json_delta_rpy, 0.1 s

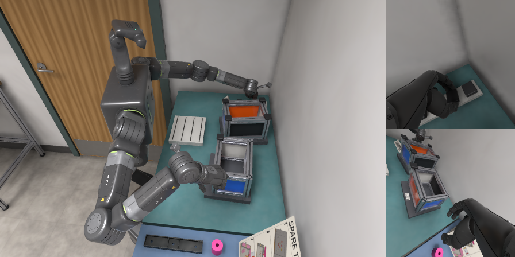R 300 -400 1132, 0 0 -100, 91 42 0, 43, tips 15 18 124, 24 75 126, 6 76 125, -10 40 66, -22 39 59. L 671 364 879, 24 -3 -97, -13 -99 0, 28, tips 14 -26 124, 25 -66 126, 6 -71 125, -10 -40 62, -21 -40 56. Base. Camera 231 -885 1904, 2 71 -70, 100 -6 -3

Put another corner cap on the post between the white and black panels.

{"left": {"grip": 0.13}}
